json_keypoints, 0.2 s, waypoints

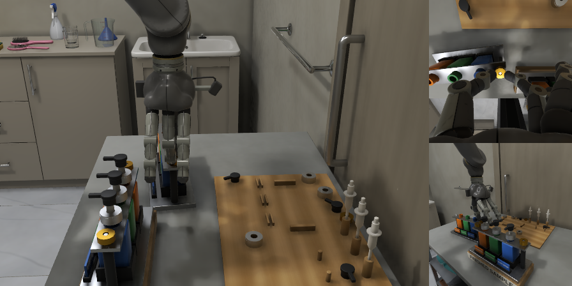R 479 252 134, 0 0 -100, 22 -98 0, 15, tips 0 -21 175, 30 114 165, 0 18 177, -30 114 165. Camera 748 -539 537, -20 89 -42, 98 22 0
{"arm": {"points": [478.9, 251.9, 254.0, 474.8, 269.1, 134.1, 482.4, 234.7, 134.0], "thumb": [0.0, -20.7, 175.2], "index": [30.3, 114.1, 165.5], "middle": [0.0, 17.9, 176.5], "ring": [-30.3, 114.4, 164.9]}}

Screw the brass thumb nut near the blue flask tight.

{"arm": {"points": [478.8, 251.9, 251.0, 476.1, 261.8, 131.0, 479.2, 241.7, 131.0], "thumb": [0.0, -18.0, 174.3], "index": [30.3, 113.8, 165.7], "middle": [0.0, 13.1, 175.4], "ring": [-30.3, 114.1, 165.2]}}
